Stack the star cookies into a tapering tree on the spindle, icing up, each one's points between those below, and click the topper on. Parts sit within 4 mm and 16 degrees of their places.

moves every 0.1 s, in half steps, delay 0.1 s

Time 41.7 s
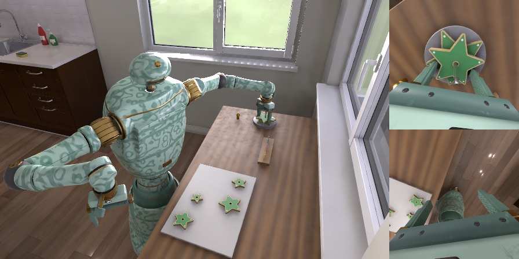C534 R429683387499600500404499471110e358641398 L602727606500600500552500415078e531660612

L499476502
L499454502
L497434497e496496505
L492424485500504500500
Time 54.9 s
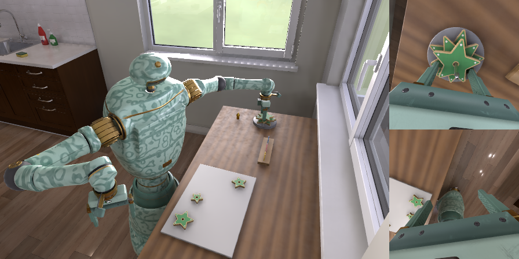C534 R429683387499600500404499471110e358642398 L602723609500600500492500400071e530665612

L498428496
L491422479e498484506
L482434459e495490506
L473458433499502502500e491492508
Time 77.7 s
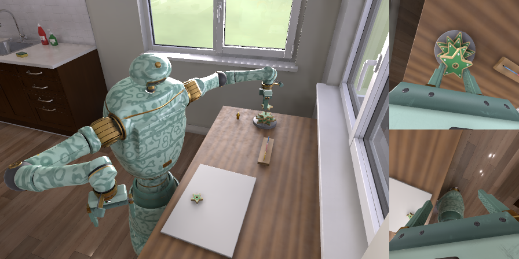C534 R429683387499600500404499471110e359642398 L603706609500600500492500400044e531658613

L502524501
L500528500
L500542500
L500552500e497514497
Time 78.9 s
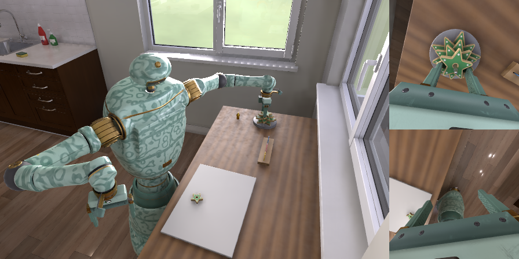C534 R429683387499600500404499471110e358642398 L603719609500600500492500400056e531660613

hold
L499494502
L499484502
L498472496500502500500
L496460489
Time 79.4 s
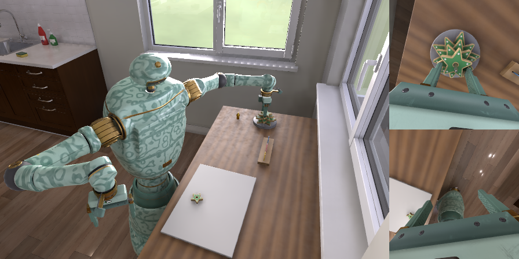C534 R429683387499600500404499471110e358642398 L603717609500600500492500400056e531660613

L493452474500506500500
L490452455500510500500
L485460430500514500500e503496500
L481476411500518500500e504498498
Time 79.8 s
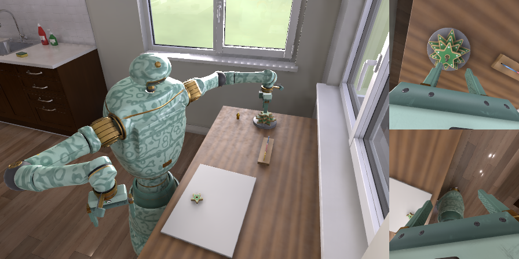C534 R429683387499600500404499471110e358642398 L601707602500600500487500401056e530658614

L477490397500522500497e509496495
L470498389499524502500e514490493
L467498386499524502500e519486490
L464500387499524502500e520486488
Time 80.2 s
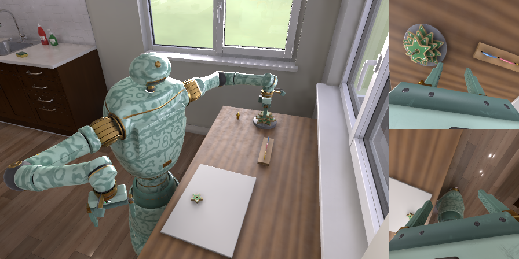C534 R429683387499600500404499471110e358642398 L596705580500600501471501404053e531657613

L462500387497524500500e527484483
L457500389497526500500e529480480
L455500389499526502500e537474474
L453500391499526502500
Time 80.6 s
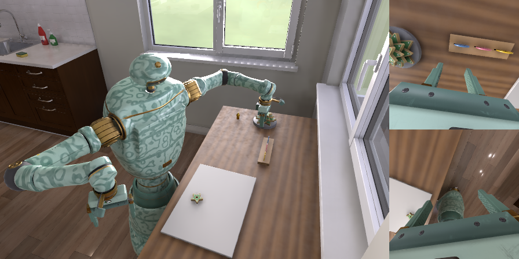C534 R429683387499600500404499471110e359642398 L588705557500600501455501411053e537653610

L449502392499526502497
L447500395497526500500
L442498394497526500500
L440498397497526500500
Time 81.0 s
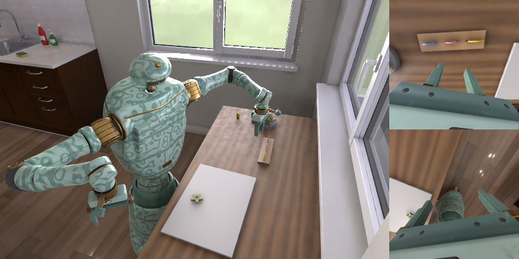C534 R429683387499600500404499471110e359642398 L577706535500600500439501421050e546646602

L437500398499526502500e552458429
L434500401499526502500e548456420
L430500403500526500500e546456411
L425500406499526502500
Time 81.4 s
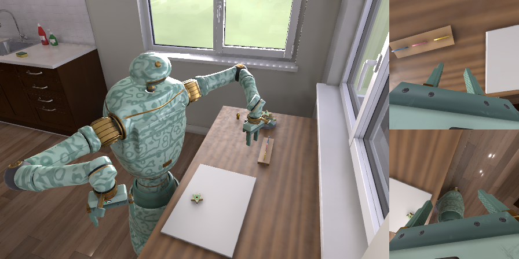C534 R429683387499600500404499471110e358642398 L564705515500600501425501433050e556638587

L424500407497526500497
L422500409497526500500
L418500411499526502500
L416500414499526502500
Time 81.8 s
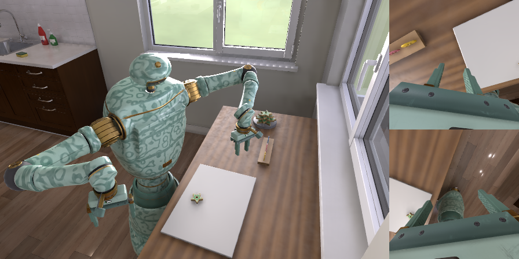C534 R429683387499600500404499471110e359642398 L548706496500600501414501448047e564632566

L415502418499524502500
L412504421497524500500
L409508421497526500500
L408512423499526502500
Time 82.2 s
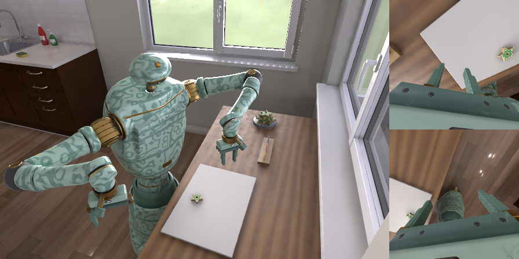C534 R429683387499600500404499471110e359642398 L531706479501600500407501464047e565628542

L408520429499524502500
L407530433499522502500
L411540438499522502500
L415548442497522500500
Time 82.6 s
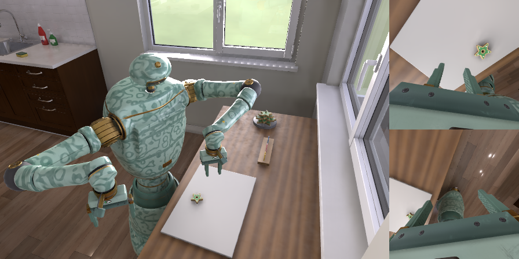C534 R429683387499600500404499471110e359642398 L512711465500600501402500481047e559630517

L426550451497518500500
L438546459499514502500
L455538470499510502500
L471526481497506500500
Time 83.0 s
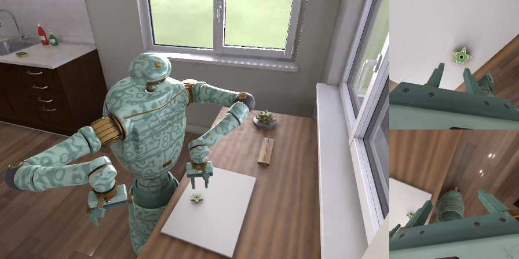C534 R428683387499600500404499471110e359642398 L498721455500600501400500493047e550637500

L485514490498504499500
hold
hold
L500500500
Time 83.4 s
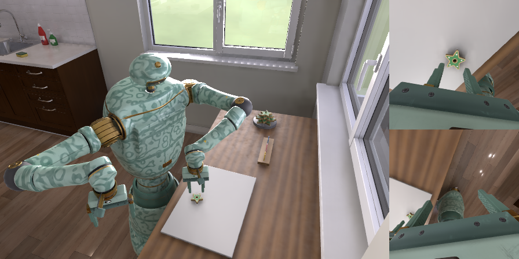C534 R428683387499600500404499471110e359642398 L495724454500600500400500495047e546640496

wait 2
L502514501
L502530501
L500534503
L499526502
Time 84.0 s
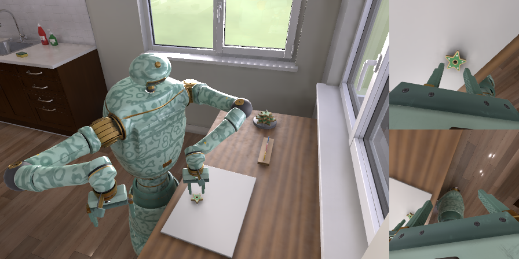C534 R428683387499600500404499471110e358642398 L495727454500600500400500495047e546643495

L499518502
L500514500
L500510500
L500508500
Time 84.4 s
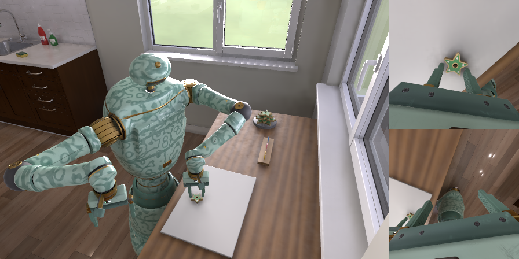C534 R428683387499600500404499471110e358642398 L495732454500600500400500495047e546646495

hold
hold
hold
L500498500499500502497
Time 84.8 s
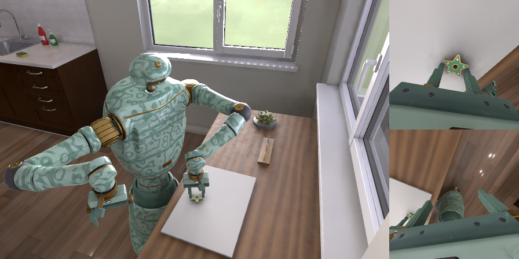C534 R429683387499600500404499471110e358642398 L495733454500600500400500495047e546647495

hold
L499500502500500500497
L499500502
L500498500500500500497
